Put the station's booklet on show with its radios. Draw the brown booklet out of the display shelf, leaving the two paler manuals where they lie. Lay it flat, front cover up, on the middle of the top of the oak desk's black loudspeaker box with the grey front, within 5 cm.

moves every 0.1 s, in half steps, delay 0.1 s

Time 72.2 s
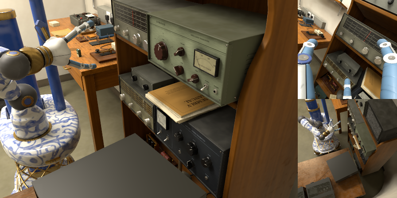C530 R441567461549508587587503450142t500418647i571541647m429541647e340555449

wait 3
Re499494497
hold
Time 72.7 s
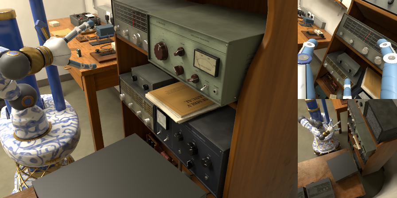C530 R441567461549508587587503450142t500418647i571541647m429541647e340555449

Re499488497
Re500484496
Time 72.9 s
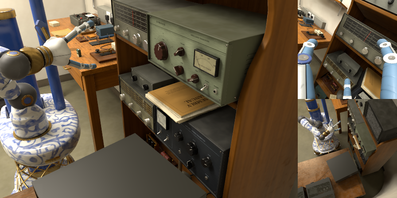C530 R441567461549508587587503451142t500418647i571541647m429541647e340554448

Re499482494
R500502500e499480494
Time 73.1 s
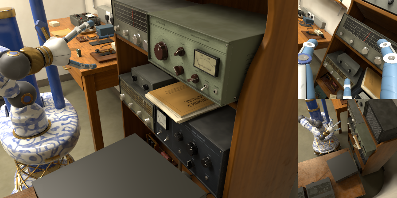C530 R441567461549508587587503451142t500418647i571541647m429541647e340553448

Re500478493
Re500476493
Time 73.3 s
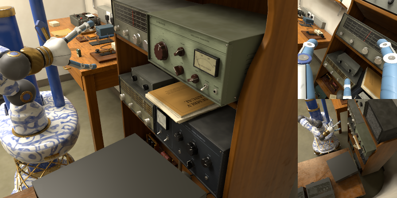C530 R441567462549508587587503451142t500418647i571541647m429541647e340551447

Re501476491
Re499474490
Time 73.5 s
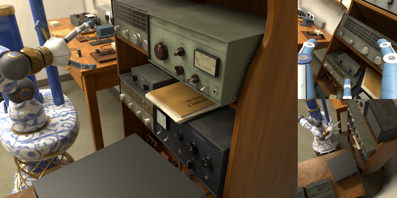C530 R441567462549508587587503451142t500418647i571541647m429541647e340548446

R501500498e500470488
Re501468487
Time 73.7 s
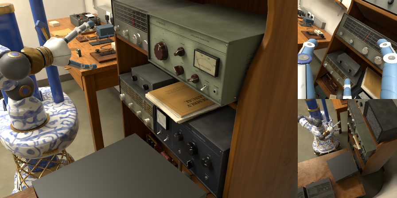C530 R441567462549508587587503451142t500418647i571541647m429541647e340546445

Re501468487
Re501468487
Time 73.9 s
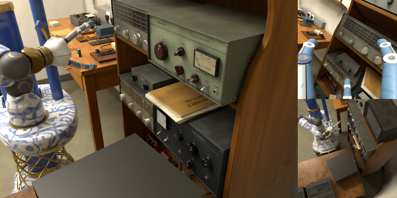C530 R441567461549507587587503451142t500418647i571541647m429541647e340542443

Re501468484
Re502468482
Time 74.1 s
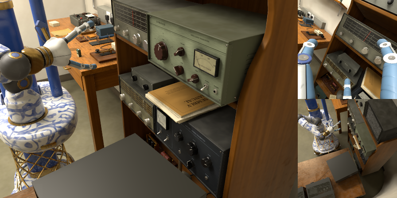C530 R441567462549508587587503451142t500418647i571541647m429541647e340539442

Re502468482
Re502470482
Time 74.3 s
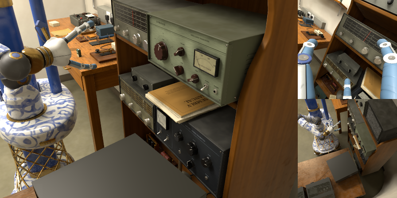C530 R441567462549507587587503451142t500418647i571541647m429541647e340536440

R501500498e502470482
Re503472481
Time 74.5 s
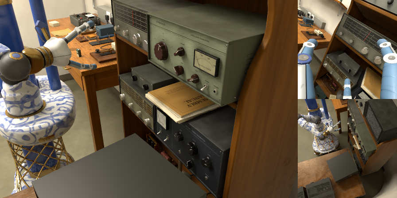C530 R441567462549507587587502451142t500418647i571541647m429541647e340533437

Re503472481
R500500500500502500500e503472481
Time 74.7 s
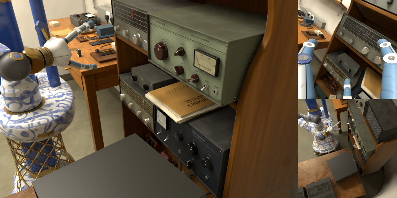C530 R441567461549508587587503451142t500418647i571541647m429541647e341530435

Re501474479
Re504474479
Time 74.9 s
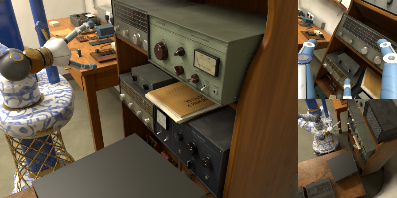C530 R441567462549507587587502450142t500418647i571541647m429541647e341526432

R501498498499500502500e504476479
Re506476480
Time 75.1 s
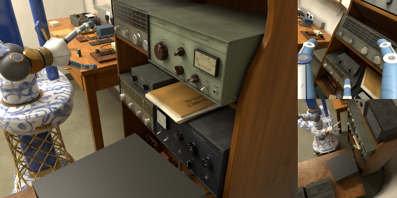C530 R441567462549507587587502450142t500418647i571541647m429541647e342524430

Re504478479
Re504478479
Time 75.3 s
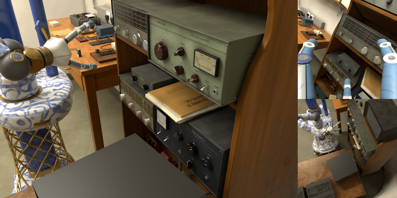C530 R441567461549507587587503451142t500418647i571541647m429541647e342522428

Re506478480
R500500500e506478480
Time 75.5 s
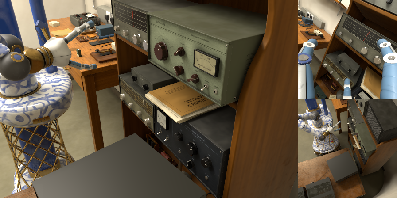C530 R441567461549507587587503451142t500418647i571541647m429541647e343520425

Re506480480
Re506482480
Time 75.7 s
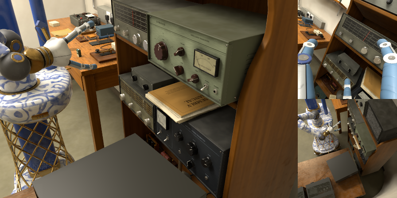C530 R441567461549507587587503451142t500418647i571541647m429541647e343518423

Re506482480
Re506482480
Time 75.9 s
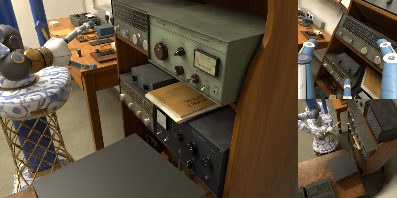C530 R441567462549507587587503451142t500418647i571541647m429541647e344516420

Re507482481
R501498498e505484484
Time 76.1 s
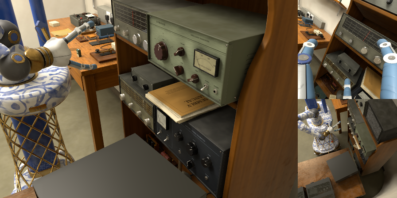C530 R441567462549507587587503451142t500418647i571541647m429541647e345515418

Re505488489
Re504490491
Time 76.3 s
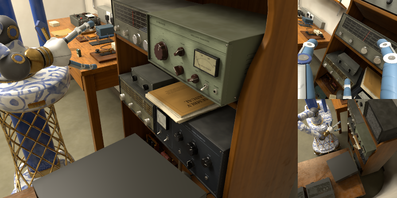C530 R441567461549507587587503451142t500418647i571541647m429541647e345513416

Re503490492
Re502490494
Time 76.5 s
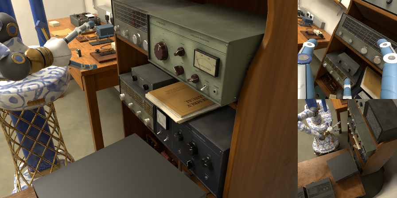C530 R441567461549508587587503451142t500418647i571541647m429541647e346513415

Re502492494
R500498500
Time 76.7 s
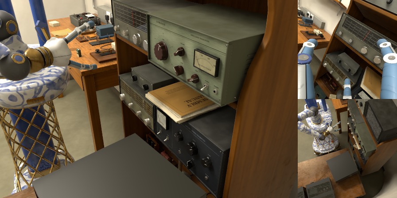C530 R441567461549508587587503451142t500418647i571541647m429541647e346512414

hold
Re500496500
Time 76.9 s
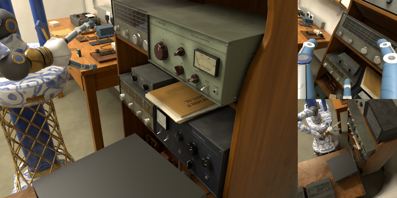C530 R441567461549508587587503451142t500418647i571541647m429541647e346512413

hold
hold
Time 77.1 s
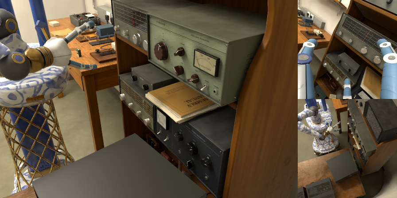C530 R441567461549508587587503451142t500418647i571541647m429541647e346511413

hold
R502496501496500500500
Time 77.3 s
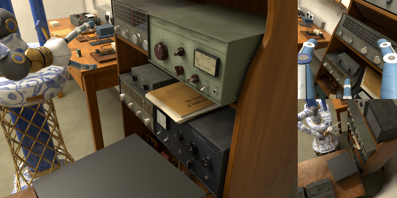C530 R441567461549508587587503451142t500418647i571541647m429541647e346511413

R505492503487500499500
R510488506475500498500
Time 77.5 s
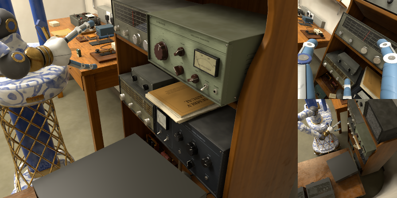C530 R441567461549510587587501451142t500418647i571541647m429541647e346511414

R512484510464498496500
R517482511453498496500
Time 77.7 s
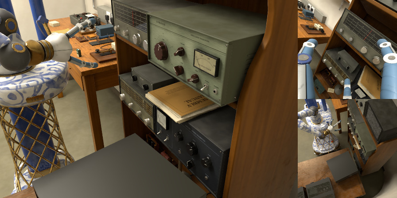C530 R442566462549518585587495451142t500418647i571541647m429541647e347506416

R520484513444498498500
R520490513442498498500e520406591
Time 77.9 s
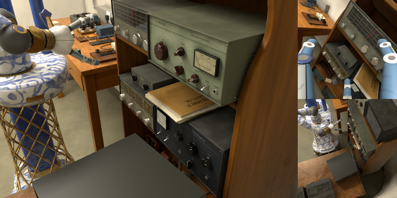C530 R444564463549533581587485454142t500418647i571541647m429541647e348499422

R520496510439500499500
R517500506439500499500
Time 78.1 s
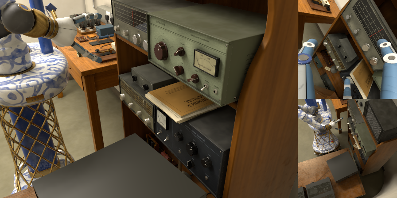C530 R446564464548550572588474459142t500418647i571541647m429541647e350488432

R518504502441502500500
R517512496442502501500
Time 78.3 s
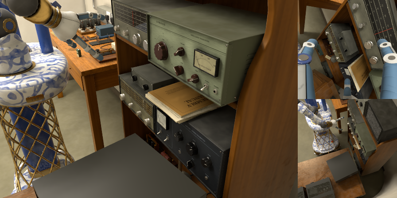C530 R448564464549565558587465466142t500418647i571541647m429541647e352480444

R514516493444502502500
R513520487444504502500
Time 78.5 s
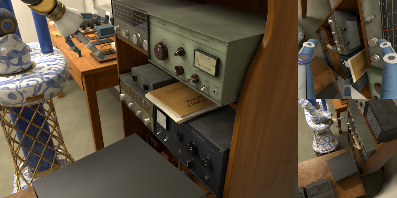C530 R450566463549576543587459474142t500418647i571541647m429541647e355474455

R512524481445506500500
R512528474447506501500
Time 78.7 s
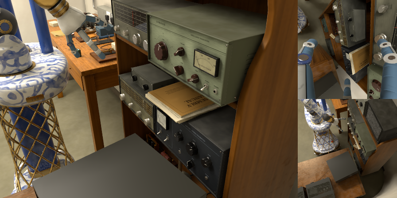C530 R452569460549585521587454483142t500418647i571541647m429541647e357470468

R513532465444506502500
R512538460448506500500
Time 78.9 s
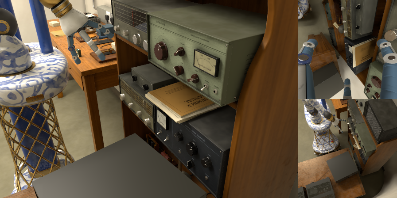C530 R453572457549587507587452489142t500418647i571541647m429541647e358470471

R511542457454506497500
R510538459466506497500
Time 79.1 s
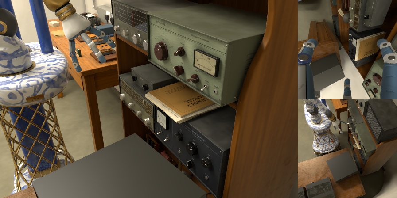C530 R454576452549586490587450496142t500418647i571541647m429541647e363469477

R510532466479506496500
R508524477489504495500
